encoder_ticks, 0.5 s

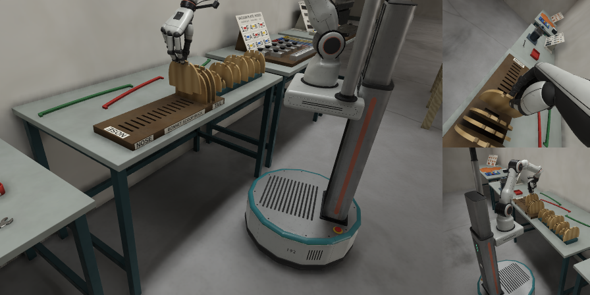R joints -17 26 87 -130 -64 122, 624 283 1036, -1 -10 -99, 23 97 -10, 2, tips 21 55 176, 33 79 178, 9 79 178, -14 60 80, -31 59 72. Torso joints 537. Base. Camera 27 1444 1381, 28 -81 -51, -93 -36 6
1850,2338,3035,568,1317,3432,2,21,55,176,33,79,178,9,79,178,-14,60,80,-31,59,72,537,0,0,2048

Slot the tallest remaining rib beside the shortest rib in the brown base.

1769,2412,2967,377,1326,3595,0,23,71,171,32,71,175,9,72,175,-14,61,80,-31,59,72,537,0,0,2048
